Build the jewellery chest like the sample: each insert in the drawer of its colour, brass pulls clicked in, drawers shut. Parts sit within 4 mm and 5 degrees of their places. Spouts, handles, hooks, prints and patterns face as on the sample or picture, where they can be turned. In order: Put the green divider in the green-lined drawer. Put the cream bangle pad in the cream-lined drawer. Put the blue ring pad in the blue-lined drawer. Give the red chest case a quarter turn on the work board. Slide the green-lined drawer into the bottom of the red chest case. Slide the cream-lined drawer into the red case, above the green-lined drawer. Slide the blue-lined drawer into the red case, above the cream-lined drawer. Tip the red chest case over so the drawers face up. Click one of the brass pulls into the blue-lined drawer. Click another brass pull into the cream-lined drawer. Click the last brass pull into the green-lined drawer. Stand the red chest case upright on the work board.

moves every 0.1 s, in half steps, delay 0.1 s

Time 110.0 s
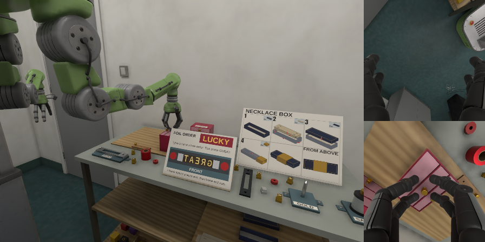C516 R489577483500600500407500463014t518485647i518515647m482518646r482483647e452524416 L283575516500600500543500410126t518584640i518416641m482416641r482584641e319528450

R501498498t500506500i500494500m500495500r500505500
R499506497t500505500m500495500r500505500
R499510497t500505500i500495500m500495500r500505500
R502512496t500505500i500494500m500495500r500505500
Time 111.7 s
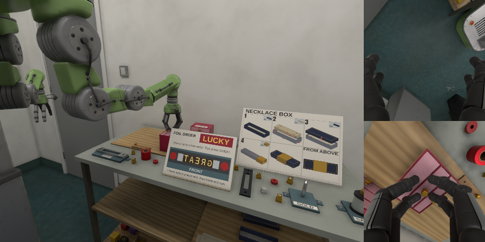C516 R489578484500600501407500464021t518481647i518518647m482518646r482482646e452525416 L283575516500600500543500410126t518584640i518416641m482416641r482584641e319528450

R468484498i500502500m500502500
R443492499
R416506500
R395518501
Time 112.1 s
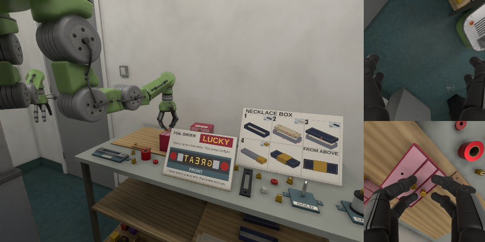C516 R477577484500600501407500464024t518480647i518520647m482520646r482479647e446526414 L283575516500600500543500410126t518584640i518416641m482416641r482584641e319528450

R386530502
R386538502
R389548501
R394554501
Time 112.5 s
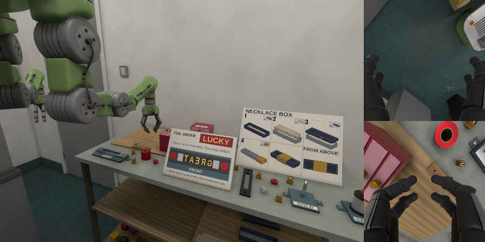C516 R453585485501600500407501464024t518480647i518520647m482520646r482479647e436533410 L283575516500600500543500410126t518584640i518416641m482416641r482584641e319528450

R407556500
R425554500
R452542499
R475530497
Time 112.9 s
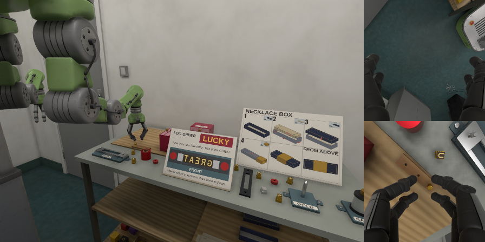C516 R436597485500600500407500464024t518480647i518520647m482520646r482479647e431539408 L283575516500600500543500410126t518584640i518416641m482416641r482584641e319528450

R490514498
hold
hold
hold
R501504498
